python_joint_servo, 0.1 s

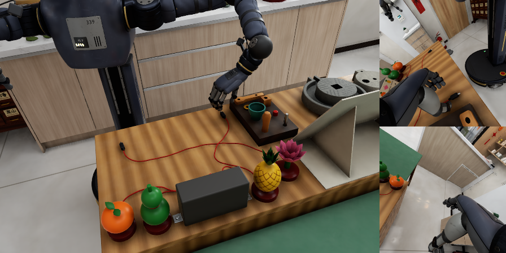R joints 98 30 -70 102 -114 99 -115, 558 -88 298, 0 0 -100, 100 0 0, 96, tips 15 -12 123, 21 106 124, 4 106 125, -13 107 122, -28 104 102. L joints 70 106 -87 103 131 -73 -87, 295 477 71, -8 -3 -100, -29 96 0, 43, tips 15 -18 124, 21 -76 125, 4 -76 125, -13 -76 122, -28 -78 109. Torso joints 677. Base. Camera 1112 387 629, -78 -4 -63, 1 100 -7
right.servo_j([1.713, 0.528, -1.227, 1.775, -1.981, 1.721, -2.001])
right.gripper.move(0.096)
right.move_thumb(0.015, -0.012, 0.123)
right.move_index(0.021, 0.106, 0.124)
right.move_middle(0.004, 0.106, 0.125)
right.move_ring(-0.013, 0.107, 0.122)
right.move_little(-0.028, 0.104, 0.102)
left.servo_j([1.216, 1.858, -1.513, 1.796, 2.290, -1.267, -1.525])
left.gripper.move(0.043)
left.move_thumb(0.015, -0.018, 0.124)
left.move_index(0.021, -0.076, 0.125)
left.move_middle(0.004, -0.076, 0.125)
left.move_ring(-0.013, -0.076, 0.122)
left.move_little(-0.028, -0.078, 0.109)
torso.move(0.677)
base.move(0.000, 0.000, 0.000)

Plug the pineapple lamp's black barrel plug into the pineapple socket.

left.servo_j([1.212, 1.855, -1.521, 1.795, 2.288, -1.255, -1.528])
left.gripper.move(0.041)
left.move_thumb(0.015, -0.020, 0.124)
left.move_index(0.021, -0.073, 0.125)
left.move_middle(0.004, -0.074, 0.125)
left.move_ring(-0.013, -0.074, 0.122)
left.move_little(-0.027, -0.075, 0.109)
